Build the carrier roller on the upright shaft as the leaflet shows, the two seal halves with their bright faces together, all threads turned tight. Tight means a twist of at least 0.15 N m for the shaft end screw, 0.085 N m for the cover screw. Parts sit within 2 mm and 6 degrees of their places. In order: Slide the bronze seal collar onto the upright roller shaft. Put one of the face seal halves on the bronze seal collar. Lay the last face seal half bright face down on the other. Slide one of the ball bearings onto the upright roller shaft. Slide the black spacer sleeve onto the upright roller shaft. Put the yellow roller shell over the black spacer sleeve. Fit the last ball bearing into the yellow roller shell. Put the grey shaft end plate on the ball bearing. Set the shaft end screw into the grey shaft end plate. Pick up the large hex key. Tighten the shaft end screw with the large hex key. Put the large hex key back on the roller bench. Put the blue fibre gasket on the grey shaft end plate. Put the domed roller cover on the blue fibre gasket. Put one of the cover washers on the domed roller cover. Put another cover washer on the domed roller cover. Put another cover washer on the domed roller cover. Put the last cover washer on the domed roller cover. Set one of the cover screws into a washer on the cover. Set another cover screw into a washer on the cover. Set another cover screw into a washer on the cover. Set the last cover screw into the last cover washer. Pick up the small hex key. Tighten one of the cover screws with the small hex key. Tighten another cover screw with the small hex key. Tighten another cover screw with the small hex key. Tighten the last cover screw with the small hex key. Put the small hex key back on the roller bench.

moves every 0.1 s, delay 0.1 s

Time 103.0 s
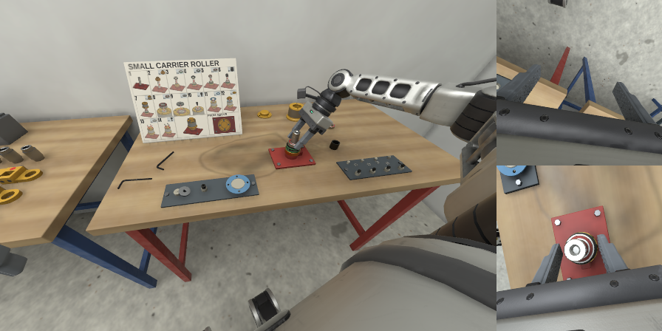C544 R542583372451586491483500599054e604527314 L415557261500600500411500454110e381511197

R500495500
R500486500
R496476499501500496500
R489469497502500490500
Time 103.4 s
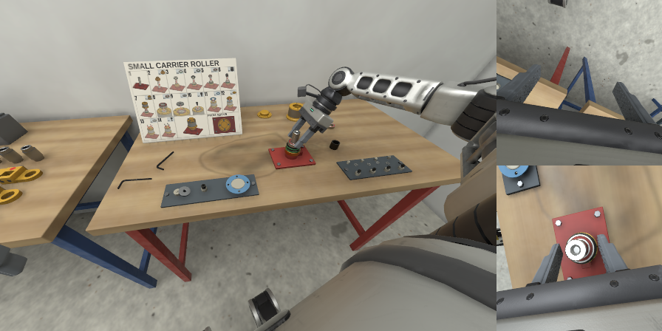C543 R542579372451587491483500599054e604526314 L415557261500600500411500454110e381511197

R481462492502500484500e487484511
R477456484503500480500e483477513
R479457471504500478500
R484465457503500480500
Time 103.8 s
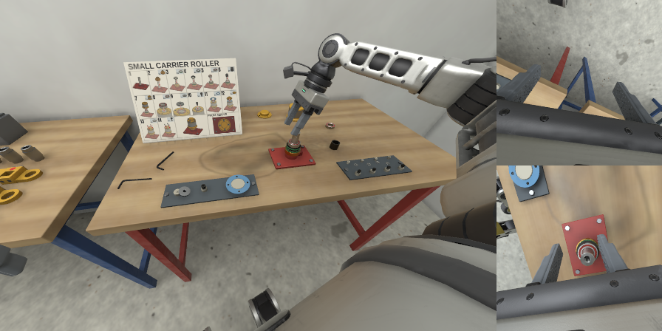C544 R534562366474596496483500599054e598517318 L415557261500600500411500454110e381511197

R490478447502500484500
R497492440501500489500
R501502437500500493500
R504507437500500496500
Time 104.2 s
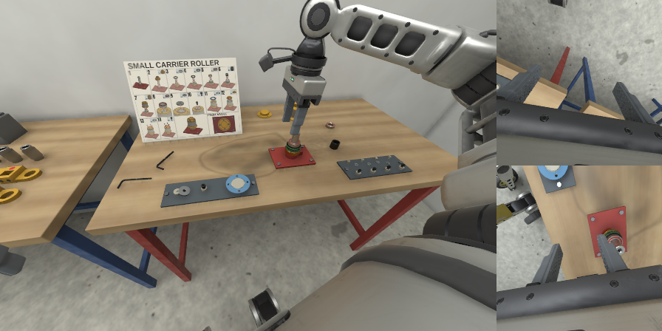C543 R531554343495600500484499599054e599515317 L415557261500600500411500454110e381511198

R504508446499500497500
R504507460499500498500
R502505475
hold
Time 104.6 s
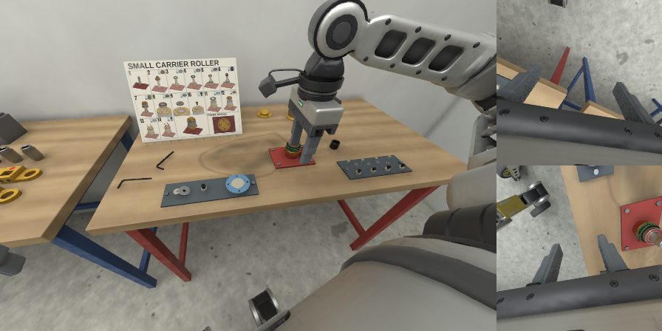C543 R533556323500600501484499599054e603516314 L415557261500600500411500454110e381511198

R500501497
hold
hold
B500500497
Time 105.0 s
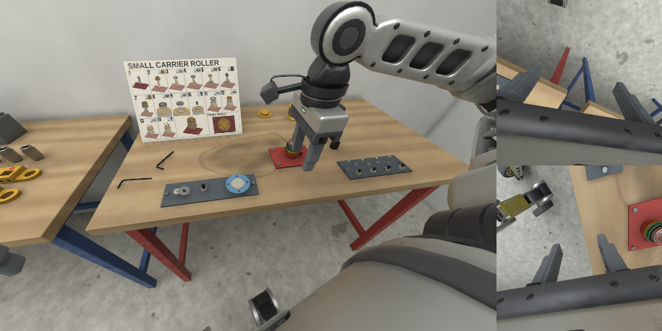C543 R533557322500600500484500599054e603516314 L415557261500600500411500454110e381511198

B500500486
B500500472
R501500500 B500500457
L501500501 B500500446
